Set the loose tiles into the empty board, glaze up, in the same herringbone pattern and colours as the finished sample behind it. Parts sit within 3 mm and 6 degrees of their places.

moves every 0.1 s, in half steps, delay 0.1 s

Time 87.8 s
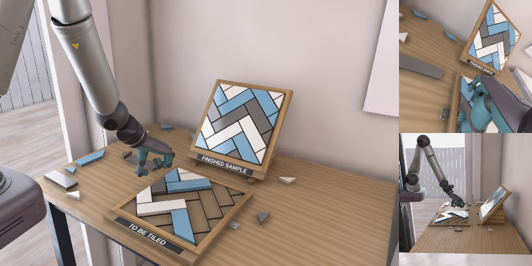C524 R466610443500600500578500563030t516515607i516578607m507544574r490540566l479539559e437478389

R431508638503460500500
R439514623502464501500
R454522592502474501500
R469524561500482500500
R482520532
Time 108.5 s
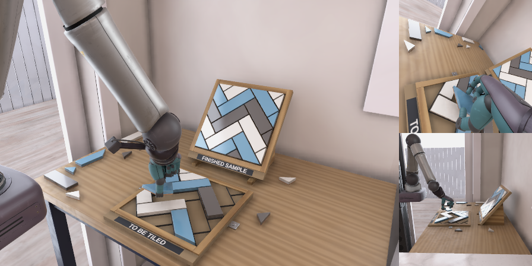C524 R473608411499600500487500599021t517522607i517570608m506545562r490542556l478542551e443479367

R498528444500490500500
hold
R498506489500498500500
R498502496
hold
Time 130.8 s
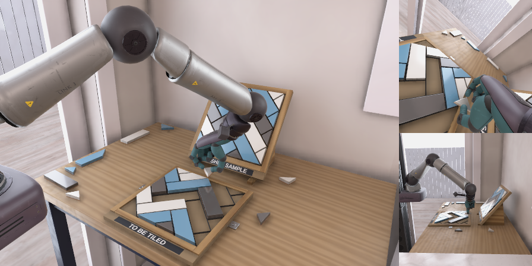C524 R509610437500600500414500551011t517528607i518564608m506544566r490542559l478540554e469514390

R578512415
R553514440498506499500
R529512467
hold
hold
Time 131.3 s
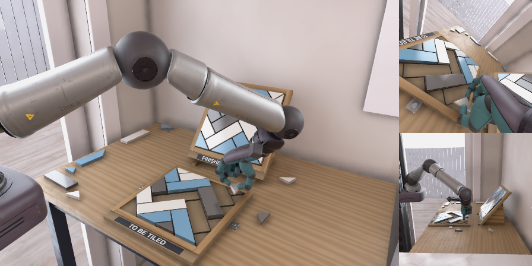C524 R522612423499600500416500555011t517528607i518563608m506544566r490542559l478540554e474522385

hold
R497500498501500498500
hold
R498498499
hold
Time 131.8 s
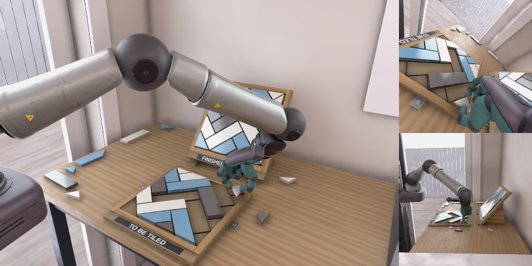C524 R523613422500600500416500555011t517528607i518564608m506544566r490542559l478540554e474522385

R498504499
R496514499500502500500
R496524499
R496526499
R497522498
hold
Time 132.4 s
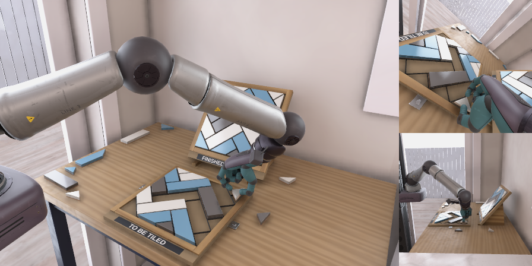C524 R523617422500600500417500556011t517528607i518564608m506544566r490542559l478540554e475524385

R498504499
hold
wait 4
R496498499
R494498501t500504497i500496499
hold
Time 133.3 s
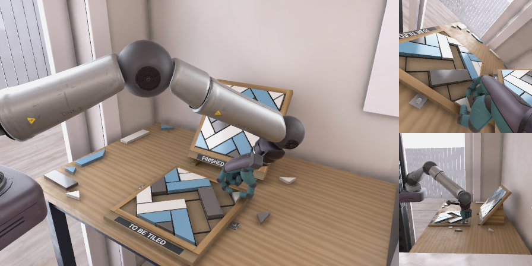C524 R523618422500600500417500556011t517528607i518564608m506544566r490542559l478540554e475525385

R496498499
hold
hold
hold
Rt500501499i500497499
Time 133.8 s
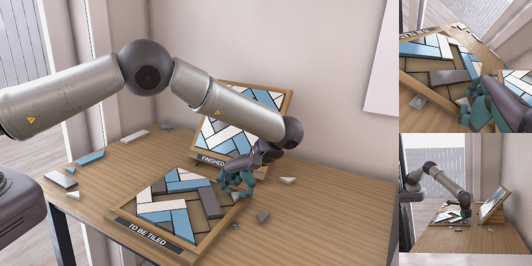C524 R522618423500600500417500556010t517529606i517565610m506544566r490542559l478540554e475524385

Rt500499500i500499500
Rt500498500i500502500
Rt499495502i499505500
Rt499493501i499509499m500500502r500500502l500500501
Rt499495500i499506499m500499505r500500503l500499503
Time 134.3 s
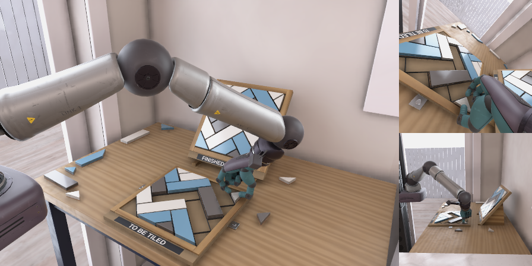C524 R522618423500600500417500556015t517525607i517568610m506544566r490542559l478540554e475524385

Rt500498499i500503499m500499505r500501503l500499504
Ri500500499m500500505r500500502l501499504
Rm500500503r500500502
Rr500500502
R498492499m500500501r500500502l500500501
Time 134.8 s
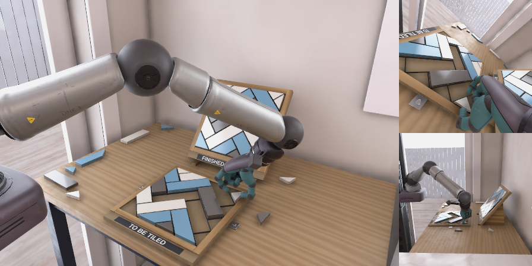C524 R522618423500600500417500556021t517522607i517572608m506544573r490542563l479539559e475524385

R498484499r500499501
R504472491r500499501
R514460478500502500500r500499501
R531460456500504500500
R549470434500508500500r500499501
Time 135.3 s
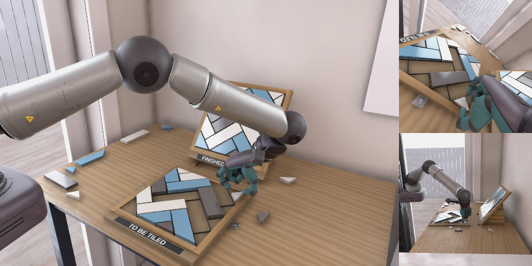C524 R524613421500600500417500556020t517522607i517572608m506544574r490541565l478539559e474523384

R560488420500508500500
R560504420500508500500
R548518433500506500500
R531526456
R516524474
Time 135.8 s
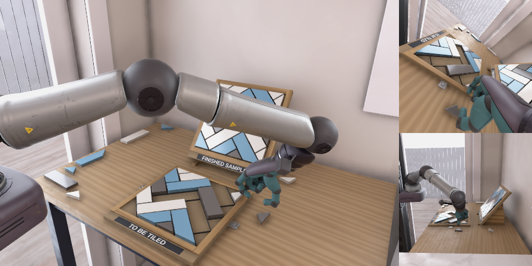C524 R536613406500600500420500560020t517522607i517572608m506544574r490540566l478539559e478534377

R505514489498502499500
hold
R498500499
hold
hold
R498508499
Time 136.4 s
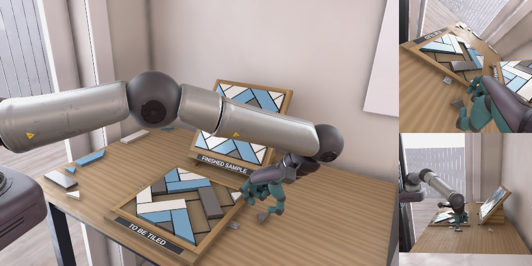C524 R537615405500600499421500561020t517522607i517572608m506544574r490540566l478539559e479536376

R498516499
R498524499
R498528499
R497524500
R497518500
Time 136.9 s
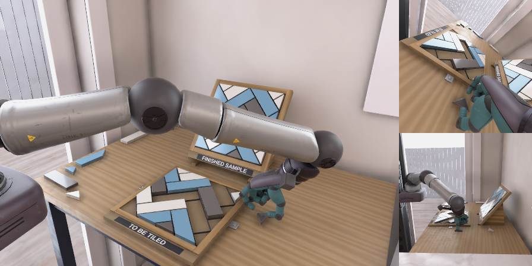C524 R537620404500600499421500561020t517522607i517572608m506544574r490540566l478539559e479540377

R497510500
hold
hold
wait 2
Rt501505500i501495500
hold
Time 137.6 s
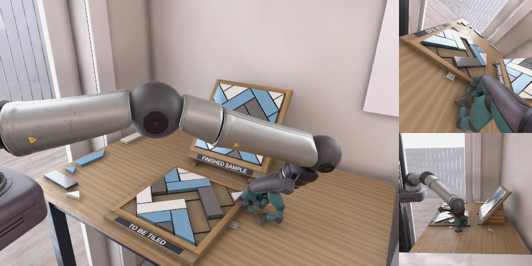C524 R537622405500600499421501561020t517522607i517572608m506544574r490540566l478539559e479541377

Rt500504500i500495500
Rt500502500i501495500
Ri501495500
Rt500502500i501495500
Rt500503500
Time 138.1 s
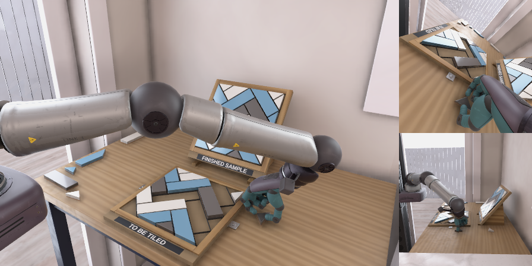C524 R537622405500600499421500561011t517527607i518564608m506544574r490540566l478539559e479541377

Rt500501499i500498499
Rt500502498i500497498m500500497r500500497l501501498
hold
R498496499t500504499i501495498m500500497r500500497l501500497
R498492499m500500497r500500497l500500498
R497484500
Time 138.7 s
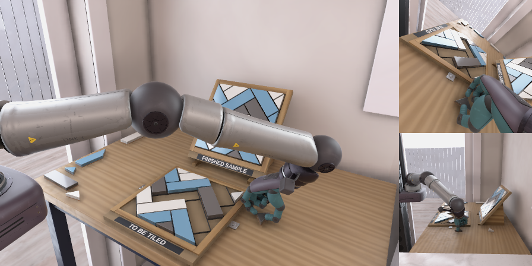C524 R537622405500600499421500561011t518528607i518564608m506544571r490540563l479540557e479541377

R497476500m500500497r500501497l500501498
R494468498t500503498i500496498
R488460496r500501499
R479456495
R467460491500498500500
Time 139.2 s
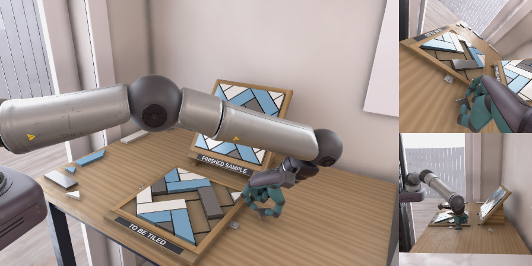C524 R536616405500600499421501561011t518528607i518564608m507544567r490541560l479540554e478534376

R455466490500496500500
R443474486
R428480483500496500500e471410492
R412486479500494500500
R400494478502492501500
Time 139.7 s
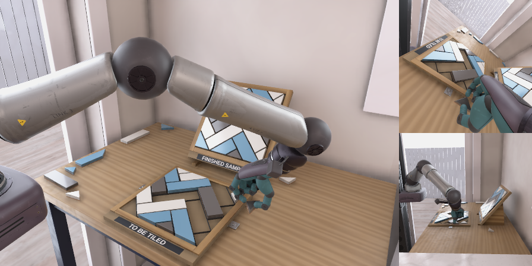C524 R528611403500600499420501560011t518528607i518564608m507544567r490541560l479540554e475521374

R393502475502492501500
R403508477
R424514482500496500500
R451514489
R475510494
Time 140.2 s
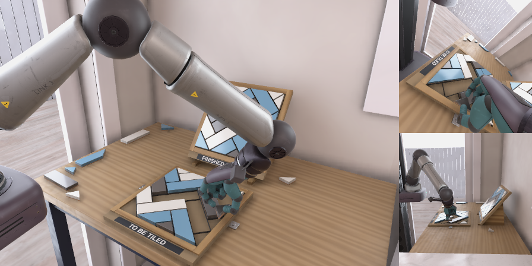C524 R509612399500600500417500556011t518528607i518564608m507544567r490541560l479540554e467505371

hold
hold
hold
R496508499500498500500
R497518498
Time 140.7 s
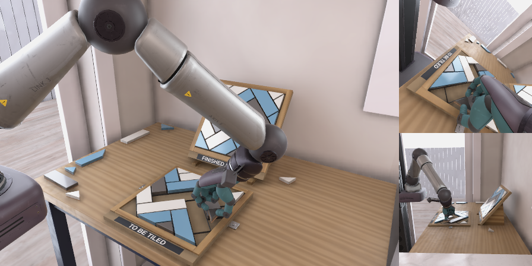C524 R506613398500600500417500555011t518528607i518564608m507544567r490541560l479540554e467504371

R498524499
R498522499
hold
hold
hold
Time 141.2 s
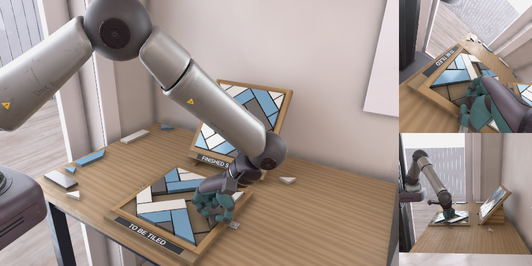C524 R506617398500600500416500555011t518528607i518564608m507544567r490541560l479540554e468506371

hold
Rt499501499i500498499
Rt499500500i500499500
Rt500498500i500502500
Rt500495500i499505500
Rt500490501i499512500m500500502r500500502l500500501
Rt498490500i498513499m500500504r500499503l500500502
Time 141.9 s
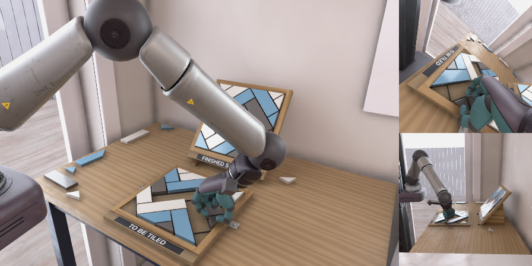C524 R506617398500600500416500555014t517526607i517566608m507544567r490541560l479540554e468506371

Ri499509499m500500505r500499504l500500503
Rt499497499m500500504l500500502
Rm500500503r500500502l500500502
Rr500500502
hold
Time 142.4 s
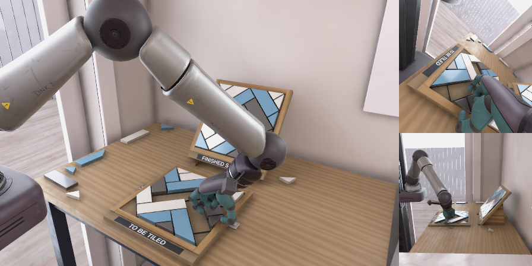C524 R506617398500600500416500555030t516516607i516578608m506544574r490540566l478540558e468506371

Rl500499501
R496492502l501499501
R493482507
R483470524
R468464551
R451468583
R435476611
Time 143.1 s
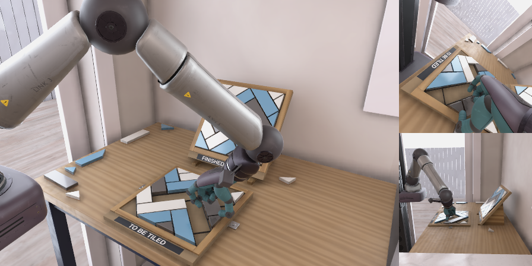C524 R503613403500600500416500555030t516516607i516578608m506544574r490540566l479539559e465502374

R421484631500502500500
R416490641e469476567
R414494645
R412496646
R412498646
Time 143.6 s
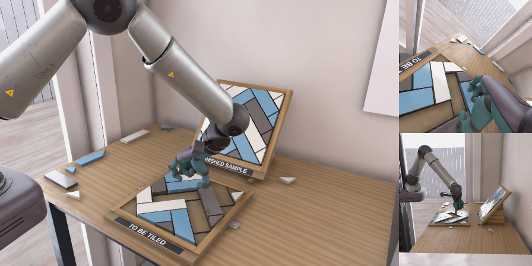C524 R489611430500600500417501555030t516516607i516578608m506544574r490540566l479539559e460497387

R412498646
R414498648502502501500
R414498648
R414498648
R411500648e467518584
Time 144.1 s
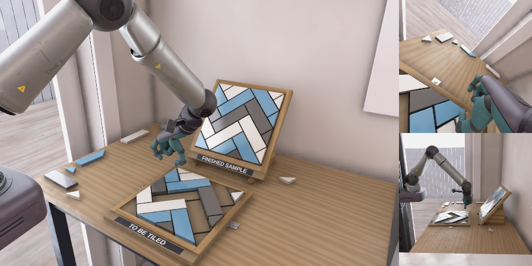C524 R472611460500600500417500556030t516516607i516578608m506544574r490540566l479539559e455499401

R412500646501502498500
R412498646
R412498646
R414498648
R414500648
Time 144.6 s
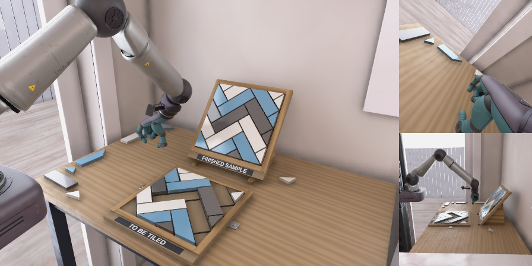C524 R455611490500600499418501557030t516516607i516578608m506544574r490540566l479539559e447505419

R414502648502502501500
R416506641
R421512631
R436518607
R454524575
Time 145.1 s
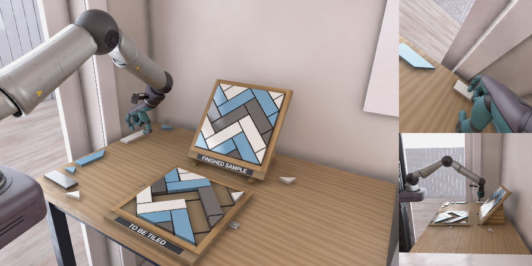C524 R440612517500600499418500557030t516516607i516578608m506544574r490540566l479539559e440515433

R473524545501502498500
hold
hold
hold
hold
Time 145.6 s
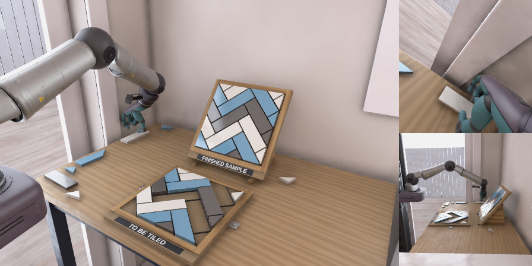C524 R434616527500600499418501558030t516516607i516578608m506544574r490540566l479539559e435524439

hold
hold
R502498497
hold
hold
R502498497
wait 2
R501512498
R501524498
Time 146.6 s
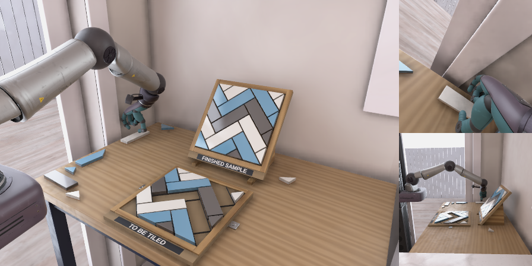C524 R434616527500600500418500558030t516516607i516578608m506544574r490540566l479539559e435524439

R501532498
R501528498
R500518497
hold
hold
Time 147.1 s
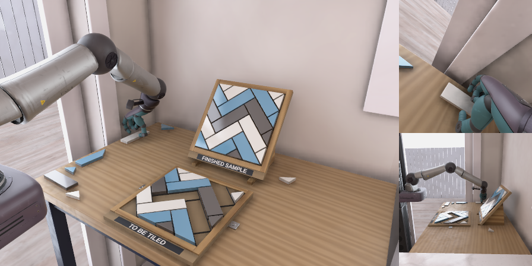C524 R434621528500600500418500558030t516516607i516578608m506544574r490540566l479539559e436527440

hold
hold
Rt501504500i501495500
Rt501505500
Ri501495500
Rt500504500i500495500
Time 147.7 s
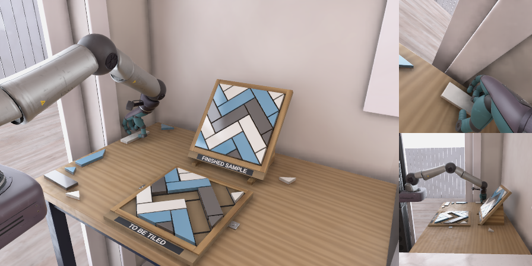C524 R434621527500600500418500558025t516519607i517575608m506544574r490540566l479539559e436527440

Ri500495500
Ri500495500
Rt500498499i500499499
Rt500501498i501497498m500500499r500500499
Rt500505498i501495498m500500497r500500497l500500497
Rt500507498i501493498
